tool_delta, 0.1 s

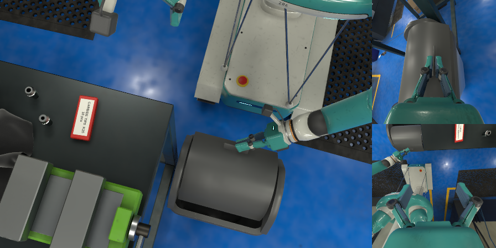R -63 506 307, 0 100 0, -97 0 26, 96. L 171 1083 219, -83 53 -16, 22 57 79, 5. Camera 1572, 1 97 25, 100 -1 0

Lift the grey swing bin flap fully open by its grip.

R500500500500500500500 L509488492488499484495
